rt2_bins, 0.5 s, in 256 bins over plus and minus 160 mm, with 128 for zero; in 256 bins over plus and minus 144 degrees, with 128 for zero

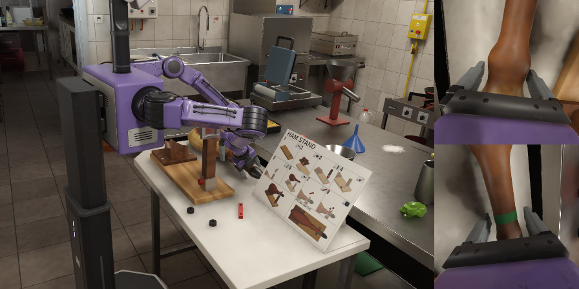R 553 -164 43, 58 14 -80, 81 -11 57, 71. L 567 -9 42, -6 -19 -98, -99 13 3, 91. Base. Camera -474 -1277 774, 56 74 -38, 81 -59 4

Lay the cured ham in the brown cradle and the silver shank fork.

0 128 128 128 128 128 128 151 128 128 128 128 128 128 76 128 128 128
